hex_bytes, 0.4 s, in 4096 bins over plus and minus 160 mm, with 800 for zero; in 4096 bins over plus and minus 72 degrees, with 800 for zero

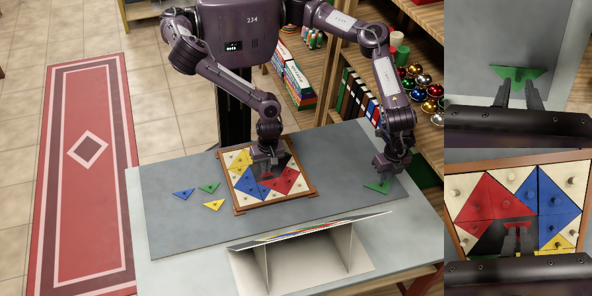R 101 1092 877, -1 100 0, -97 -1 -24, 6. L 503 1097 825, 0 100 0, 97 0 24, 24. Base. Camera 1153, -4 74 67, 100 5 0

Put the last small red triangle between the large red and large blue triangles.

7F7806848800800800F188067FF834800800800C81800800800
